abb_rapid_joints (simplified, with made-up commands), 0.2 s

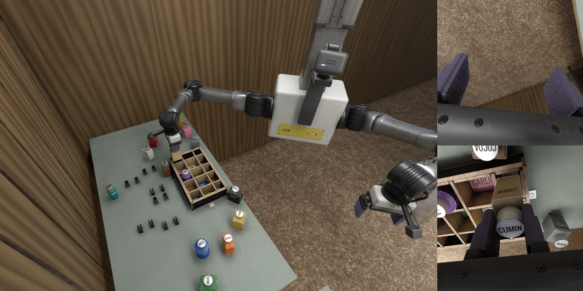R joints 105 112 -98 117 87 -97 -126, 261 -596 159, 0 0 -100, -75 -66 0, 30. L joints 114 36 -97 89 110 -98 53, 552 191 334, 0 0 -100, 0 -100 0, 94. Torso joints 245. Camera 1001 -194 961, -70 -16 -70, -23 97 0
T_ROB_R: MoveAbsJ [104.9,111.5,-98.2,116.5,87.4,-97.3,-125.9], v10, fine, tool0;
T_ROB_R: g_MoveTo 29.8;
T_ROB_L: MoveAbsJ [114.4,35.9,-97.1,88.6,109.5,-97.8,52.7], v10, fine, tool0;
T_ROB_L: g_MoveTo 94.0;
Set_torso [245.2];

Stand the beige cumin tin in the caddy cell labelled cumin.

T_ROB_R: MoveAbsJ [104.8,111.9,-98.7,116.8,87.3,-96.3,-126.4], v20, fine, tool0;
T_ROB_R: g_MoveTo 0.4;
